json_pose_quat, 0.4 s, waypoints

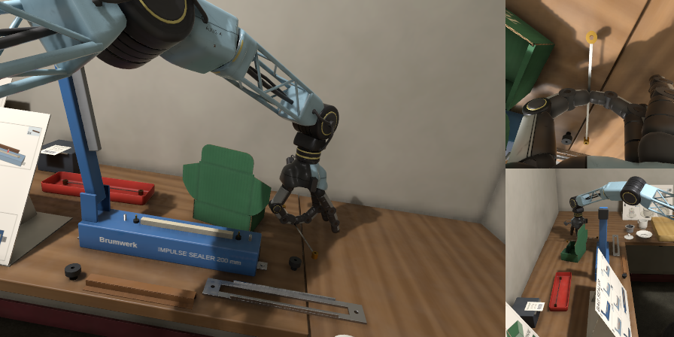R 941 -170 27, -1 1 -100, 63 -78 -1, 0, tips 0 -11 157, 30 108 170, 0 7 159, -30 106 170. Camera 201 -344 437, 87 36 -34, 43 -90 12
{"arm": {"position": [0.941, -0.170, 0.027], "rotation": [0.005, -0.943, -0.332, 0.001], "gripper": 0.000, "thumb": [0.000, -0.011, 0.157], "index": [0.030, 0.108, 0.170], "middle": [0.000, 0.007, 0.159], "ring": [-0.030, 0.106, 0.170]}}

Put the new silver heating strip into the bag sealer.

{"arm": {"position": [0.942, -0.170, 0.046], "rotation": [0.005, -0.943, -0.332, 0.002], "index": [0.030, 0.105, 0.171], "middle": [0.000, 0.005, 0.158]}}
